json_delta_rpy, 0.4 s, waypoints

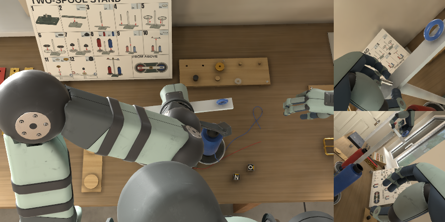R 380 -279 1070, 9 42 -90, 19 88 43, 36, tips 13 15 104, 20 64 105, 5 64 105, -8 34 55. L 372 2 1143, 1 -2 -100, -99 -10 -1, 11, tips 14 -22 91, 15 -54 92, 5 -38 53, -8 -36 47. Base. Camera 77 30 1935, 35 0 -94, -3 -100 -1

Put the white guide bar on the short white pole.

{"right": {"position": {"x": 0.1, "y": 0.0, "z": 0.0}, "thumb": {"thumb_x": -0.1, "thumb_y": 0.1, "thumb_z": 0.0}, "middle": {"middle_x": 0.0, "middle_y": -0.8, "middle_z": 0.0}, "ring": {"ring_x": -0.1, "ring_y": 0.7, "ring_z": -0.5}}, "left": {"position": {"x": -0.1, "y": -0.3, "z": -7.3}, "grip": 0.00, "thumb": {"thumb_x": 0.2, "thumb_y": -6.8, "thumb_z": -2.8}, "index": {"index_x": 1.5, "index_y": 8.9, "index_z": -4.6}, "middle": {"middle_x": 0.0, "middle_y": 0.0, "middle_z": -0.1}, "ring": {"ring_x": 0.0, "ring_y": -0.1, "ring_z": 0.0}}, "base": {"forward": 0.0, "left": 0.1, "turn_left": 0.0}}
